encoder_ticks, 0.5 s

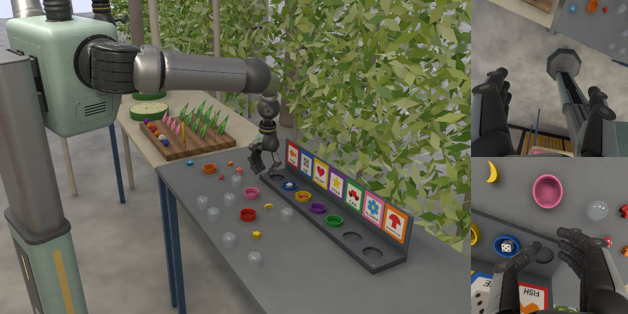R joints 81 24 -105 63 -69 3 29, 613 -192 73, -2 4 -100, -21 98 4, 26, tips 0 -22 145, 23 21 146, 0 22 147, -23 21 146. L joints 164 58 -119 144 -83 51 -101, 299 262 460, -1 -1 -100, 1 -100 1, 126, tips 0 76 145, 23 -74 147, 0 -74 147, -23 -74 147. Torso joints 847. Base. Camera -397 -1148 780, 61 67 -43, 73 -68 -2
2967,2318,854,2766,1263,2085,2375,26,0,-22,145,23,21,146,0,22,147,-23,21,146,3917,2710,690,3683,1098,2624,900,126,0,76,145,23,-74,147,0,-74,147,-23,-74,147,847,0,0,2048

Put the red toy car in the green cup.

2966,2224,848,2848,1257,2054,2302,26,0,-23,145,23,21,147,0,21,147,-23,21,146,3917,2710,691,3684,1100,2623,901,126,0,76,145,23,-74,147,0,-74,147,-23,-74,147,847,0,0,2048
